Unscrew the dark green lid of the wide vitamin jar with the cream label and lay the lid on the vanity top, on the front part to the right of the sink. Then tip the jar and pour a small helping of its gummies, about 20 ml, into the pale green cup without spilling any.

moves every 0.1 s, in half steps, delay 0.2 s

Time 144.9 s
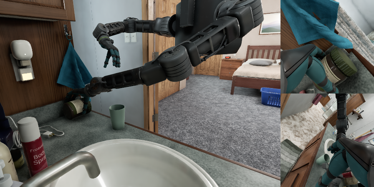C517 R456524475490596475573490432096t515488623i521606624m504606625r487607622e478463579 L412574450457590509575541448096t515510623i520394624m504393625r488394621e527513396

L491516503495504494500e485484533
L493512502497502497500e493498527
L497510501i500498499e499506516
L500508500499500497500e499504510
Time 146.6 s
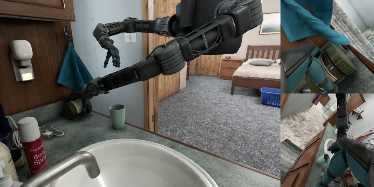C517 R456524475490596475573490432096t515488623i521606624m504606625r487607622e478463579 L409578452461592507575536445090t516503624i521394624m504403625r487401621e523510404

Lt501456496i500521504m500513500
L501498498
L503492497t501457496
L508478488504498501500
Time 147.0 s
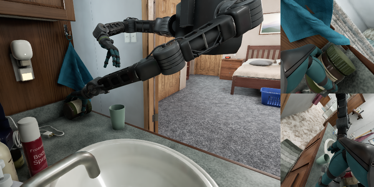C517 R456524475490596475573490432096t515488623i521606624m504606625r487607622e478463579 L409578452462592507575536445087t515502625i521397625m504403626r488402622e523509404

L513464479508496501500
L522456463515492499500i499520503m501510499
L531450455524488497500
L535450448530484497500
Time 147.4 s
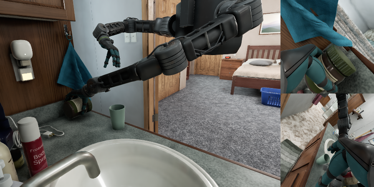C517 R456524475490596475573490432096t515488623i521606624m504606625r487607622e478463579 L411574449461592509576537447087t515503625i521398626m504404626r488403622e524509397

L537452449532482498500
L537458455532482498500
L539462462535482496500
R500498494500502500500 L538466466535482496500t504454497
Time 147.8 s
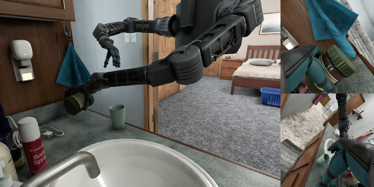C517 R456524475490596475573490432096t515488623i521606624m504606625r487607622e478463579 L418563440461589522582545463088t514504624i521398625m504405625r488403622e535514381

R501494484499506497500 L538466466534482498500
R503486465499512496500 L538466466534480498500e564538478
R504480449500518494500 L539466464534480498500e564536485
R503472430499522491500 L538468466534482498500e563538493
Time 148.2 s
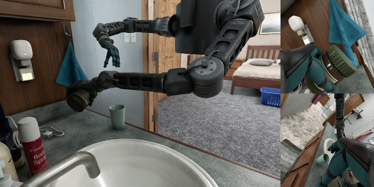C517 R456523473490596474572489431096t515488623i521606624m504606625r487607622e478463579 L426555432458583537586550486088t515504624i521398625m504405625r488403622e548523373

R505468420497526491500 L539470468534482498500i499519504r500504500e563540499
R506466416497528489500 L541474471535482496500e563542505
R508466416497528489500 L542478473533482496500e563542514
R506466416497528489500 L542484473532482498500e565542521
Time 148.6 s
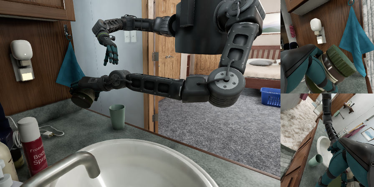C517 R457518460492596475560485421096t515488623i521606624m504606625r487607622e473459571 L434548425452573550586549511087t515504624i521398626m504405625r488404622e561531371

R506466416497528491500 L541484475534480498500e565540527
R506468416495530490500 L543486478534480498500e563538533
R506468416495530488500 L543486478534482498500i499517503m500509500r500505501e561536538
R504476422497528489500 L543488478532482498500e560532542
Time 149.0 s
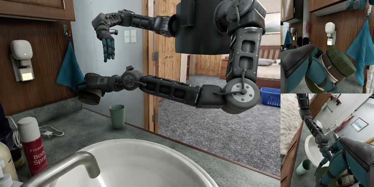C517 R459511442495597475541479411096t515488623i521606624m504606625r487607622e469452559 L443544420446560559584543533087t515504624i521399626m504405625r487403622e575539375

R503486430497526491500 L541486475532482498500
R502504446496524492500 L540486479532482498500
R501516463498520493500 L538488481530484497500
R498522479499514496500 L530492486523486499500
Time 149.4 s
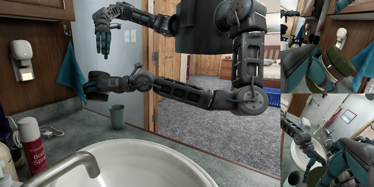C517 R460506426498596474520475405096t515488623i521606624m504606625r487607622e468443546 L452540416438546564579531553088t515504624i521398625m504405626r487404622e587546384

R497518489499510497500 L518494489515490500500
R499512497 L508496496506496500500
hold
hold
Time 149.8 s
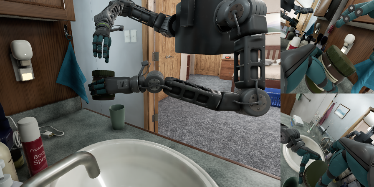C517 R460510420499596473509473404096t515488623i521606624m504606625r487607622e469438539 L458538412432536564573521565088t515504624i521398625m504405626r487404622e595550392

L500500500
R500500500 Lt503453496i499517503r501504500
hold
hold
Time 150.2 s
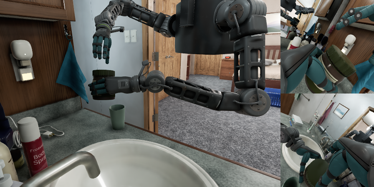C517 R460510420498596472508473404096t515488623i521606624m504606625r487607622e469438539 L458538412432536564573520566088t515504624i521398625m504405626r487404622e596550393

hold
R497510501
R497520501
R497534501
R496540499502500501500
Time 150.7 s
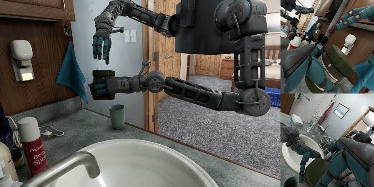C517 R460512420498596473508473404096t515488623i521606624m504606625r487607622e468438539 L458538412432536564573520566088t515504624i521398625m504405626r487403622e596550393

R497544495
R499540491
R500530494
R499520496
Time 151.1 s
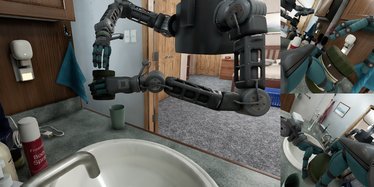C517 R459520419498596473508474404096t515488623i521606624m504606625r487607622e467441536 L458538412432536564573520566088t515504624i521398625m504405626r487403622e596550393

Lt503453496i499516503
hold
hold
R500500500t500505501i500495501m500494500r500494500
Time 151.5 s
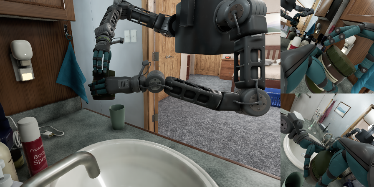C517 R459523419498596473508474404096t515488623i521606624m504606625r487607622e466443534 L458538412432536564573520566088t515504624i520397625m504405626r487403622e596550393

Rt500512501i500488501m500488500r500488500
Rt500512501i500486501m500488500r500488500
Rt500513500i500489500m500488500r500488500
Rt500508502i500498501m500498500r500497500
Rt500524502i499490502m500494500
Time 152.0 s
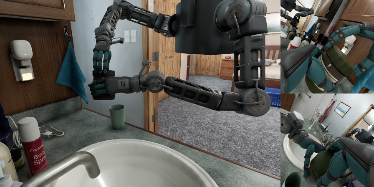C517 R459523419498596473508474404085t515496624i521595625m504597625r488594622e466443534 L458538412432536564573520566088t515504624i520397625m504405626r487404622e596550393

Rt501541499i499480502m500490500r500497500
Rt501543497i499477501m501487500r500494500 Lt503452496i499515503
Rt501542496i499476500m501486500
Rr501493500
R500500500500498500500t500542496
R501500498501488503500
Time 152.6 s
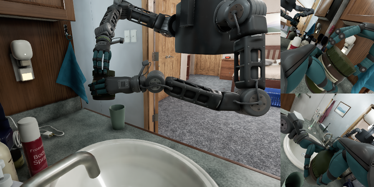C517 R459523419498596473508474404083t516499625i521595626m504598625r487593622e466443534 L458538412432536564573520566088t515504624i520397625m504405626r487403622e596550393

R501500498500474506500
R502500501500450513500
R501500503500430519500t496542496r501496500
R501498503501416523500
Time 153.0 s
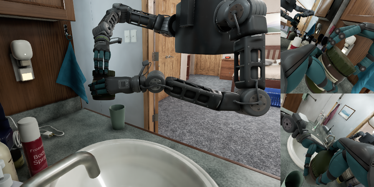C517 R459523419498597474520475405082t518499625i520595626m503597625r487592621e464449536 L458538412432536564572520566088t515504624i520397625m504405626r487403622e596550393

R499498502501410523500 Li500514504r500505501
R499498502501408523500
R498498499501408523500i500477500r501493500
R500498500501408523500 Li500514503m501512499
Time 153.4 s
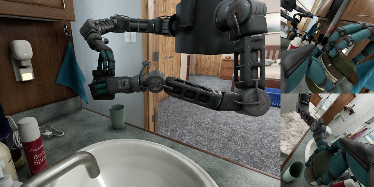C517 R458523420498597474573484433083t514498625i521595626m503597625r487593621e461466532 L458538412432535564572520566087t515502625i520398625m504404626r487402622e596550393

R500498500501410523500
R501498498503410524500
R499498497503410524500t502544496i499479500r500495500
R499498497503410524500
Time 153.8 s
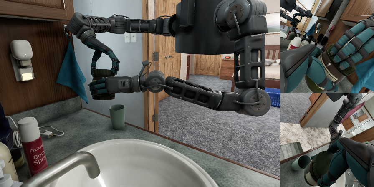C517 R458524420498596473600499491083t513498624i522594626m504597625r488592621e462468516 L459538412432536564573520566086t516501625i521398625m504403625r487402622e596550393

R501498498502410526500e524472430
R501496498502408526500 Lt501454495i499514503m501513500
R499496497504408527500
R499498496505410525500
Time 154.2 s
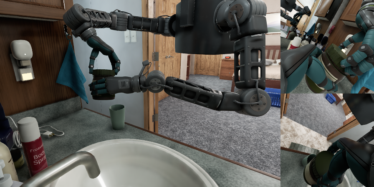C517 R457523420498596473584516552083t515498625i522594626m504597626r487592621e466465501 L459538412432536564573520566086t516502625i521398625m504403625r487402622e596550393

R499498496504410527500
R501498498502410526500
R501498498502410526500
R501498498504410527500
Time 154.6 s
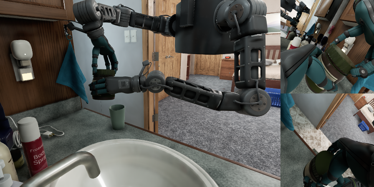C517 R457523419499596473532526591083t516498625i522594626m504597626r487592621e470460493 L459538412432536564573521566086t515501625i521398625m504403625r487402622e596550393

R501498496504410527500
R501498496502410526500e501458523
R501498498502410526500t498543496i498477500
R503498499502410526500
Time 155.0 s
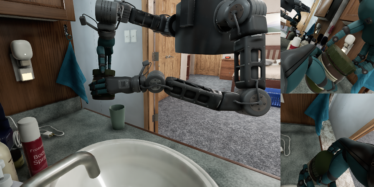C517 R457522418498596474467524591083t516498625i522595626m504597626r487592621e471454494 L459538412432536564573521565086t515501625i521398625m504403625r487401622e596550393

R503498499503410524500
R504498501503410524500
R504498501503410524500
R504498501501410523500
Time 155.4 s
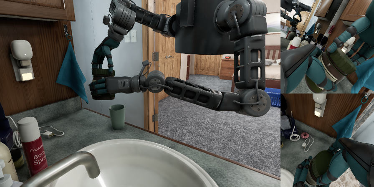C517 R457522417498597474416513552083t516498625i521595626m504597625r487592621e470447501 L458538413432536564573521565086t515501625i521398625m504403625r487401622e596550393

R504500501501410523500
R503500503501412523500e493482569
R505500504502418521500
R505500504501438517500
